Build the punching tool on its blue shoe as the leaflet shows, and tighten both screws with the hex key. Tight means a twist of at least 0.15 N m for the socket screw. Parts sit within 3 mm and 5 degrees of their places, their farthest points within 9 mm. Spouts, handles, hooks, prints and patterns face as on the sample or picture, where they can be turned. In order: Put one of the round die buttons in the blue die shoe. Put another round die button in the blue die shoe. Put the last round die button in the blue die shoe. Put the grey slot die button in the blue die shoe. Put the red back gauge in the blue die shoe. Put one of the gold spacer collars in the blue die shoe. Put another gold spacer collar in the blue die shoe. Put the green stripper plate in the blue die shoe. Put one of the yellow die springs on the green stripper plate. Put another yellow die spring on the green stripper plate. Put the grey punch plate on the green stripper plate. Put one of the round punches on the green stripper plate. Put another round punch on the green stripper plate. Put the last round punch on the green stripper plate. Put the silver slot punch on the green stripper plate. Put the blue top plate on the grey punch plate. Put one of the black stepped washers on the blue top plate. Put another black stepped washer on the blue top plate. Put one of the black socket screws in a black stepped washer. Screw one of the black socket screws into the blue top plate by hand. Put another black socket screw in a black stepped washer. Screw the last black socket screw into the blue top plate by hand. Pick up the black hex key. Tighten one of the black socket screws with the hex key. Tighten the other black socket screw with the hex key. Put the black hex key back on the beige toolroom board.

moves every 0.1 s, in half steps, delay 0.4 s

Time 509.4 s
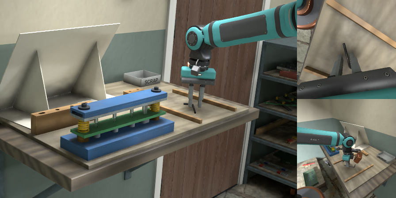C517 R548616620500600500400500501021

hold
hold
R502498500
hold
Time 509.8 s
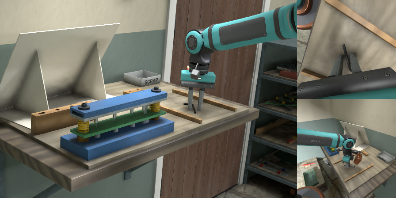C517 R548617620500600500400500501021

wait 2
R500482498502498502500
R496470496508494504500
R492462492516486506500
R488464490524476506500
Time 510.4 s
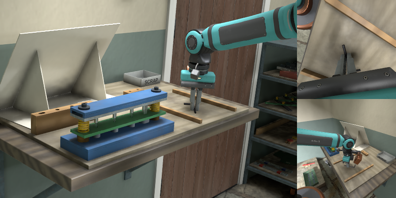C517 R548617620500600500400500501006

R486468490530470505500
R485472489530468504500
R483474488530468504500
R484474487530466503500
